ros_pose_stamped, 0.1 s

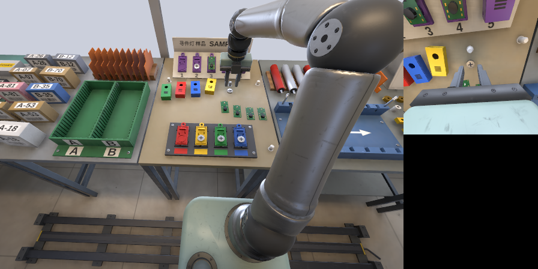R 562 56 47, 0 0 -100, 0 -100 0, 31. Camera 2 153 512, 54 3 -84, 5 -100 0
pose: {position: {x: 0.5624, y: 0.0559, z: 0.0470}, orientation: {x: 1.000, y: -0.001, z: -0.001, w: 0.000}}
gripper: {position: 0.0312}

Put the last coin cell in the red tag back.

pose: {position: {x: 0.5634, y: 0.0560, z: 0.0400}, orientation: {x: 0.999, y: 0.043, z: -0.001, w: 0.000}}
